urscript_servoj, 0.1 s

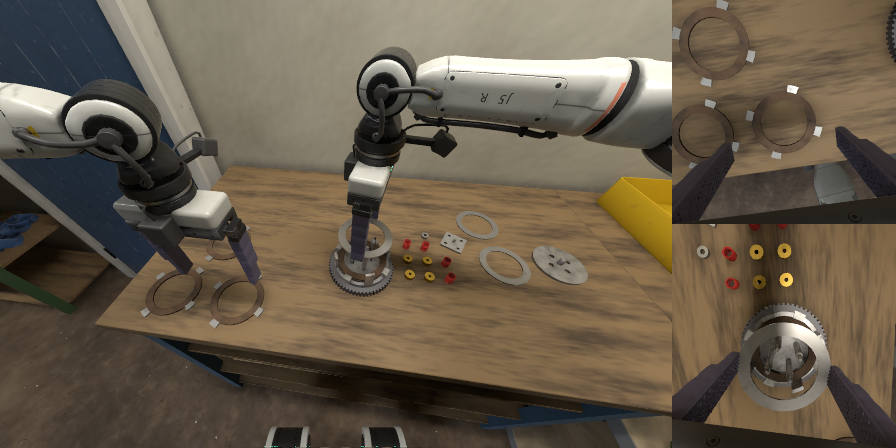R joints 104 22 -95 94 -77 89 2, 449 -59 125, 0 0 -100, -94 34 0, 104. L joints 122 51 -115 123 -73 81 -122, 371 209 111, 0 0 -100, -14 -99 0, 121. Torso joints 305. Base. Head 0 46. Camera 151 0 455, 70 0 -72, 0 -100 0
servoj([1.8212, 0.3834, -1.6556, 1.6449, -1.3387, 1.5612, 0.0309]) # right
rq_move(47) # right
servoj([2.1250, 0.8936, -1.9991, 2.1384, -1.2736, 1.4130, -2.1368]) # left
rq_move(13) # left
set_torso([0.305])
set_base([0.000, 0.000, 0.0000])
set_head([-0.0005, 0.7989])

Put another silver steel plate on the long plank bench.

servoj([1.8234, 0.3813, -1.6538, 1.6424, -1.3364, 1.5647, 0.0305]) # right
rq_move(67) # right
set_base([0.000, 0.000, -0.0001])
set_head([-0.0005, 0.7965])
